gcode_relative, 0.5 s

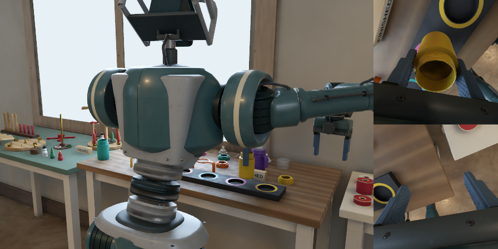R 480 -337 173, 0 0 -100, -18 -98 0, 82. L 450 -54 113, 0 0 -100, -96 -28 0, 57. Base. Camera -666 -482 483, 83 52 -19, 53 -85 0

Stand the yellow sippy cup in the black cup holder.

T2 G91 G1 X-1.5 Y-80.5 Z-4.5 A-0.1 B0.0 C1.3 S51.1
